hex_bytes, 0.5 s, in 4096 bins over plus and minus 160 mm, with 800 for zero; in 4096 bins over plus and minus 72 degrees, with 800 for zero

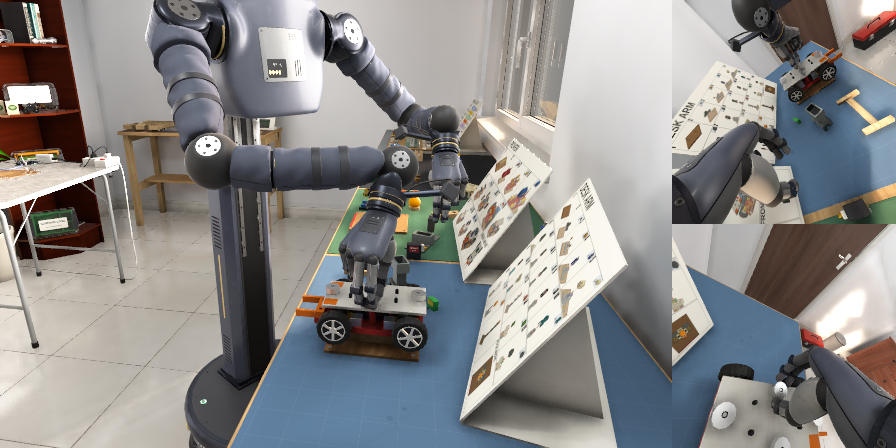R 62 361 672, 0 100 0, -52 0 -85, 22, tips 15 29 124, 24 66 125, 7 66 125, -10 43 56, -22 42 51. L 232 321 988, 0 100 0, 7 0 100, 37, tips 14 -20 125, 23 -73 125, 7 -73 125, -10 -40 66, -21 -39 59. Base. Camera 1216, 0 33 94, 100 0 0

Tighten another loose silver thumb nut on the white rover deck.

7EB8077FE80A7FB20F9F07FF7B58018018488007FF8548018057EA84A8057DA8448008008008008008009C1800800800800800800800800800800800800800800800800800800
